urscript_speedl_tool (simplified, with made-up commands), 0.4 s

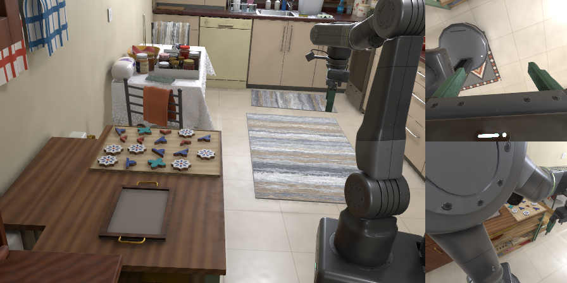R 416 456 1267, 0 100 0, 26 0 97, 110. Base. Camera 787, 2 44 90, 100 -5 0

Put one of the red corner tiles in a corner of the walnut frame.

speedl(in_tool([0.000, 0.001, 0.000, 0.00, 0.00, 0.00]), a=5)
rq_move(0)
set_base([0.040, -0.130, 0.061])
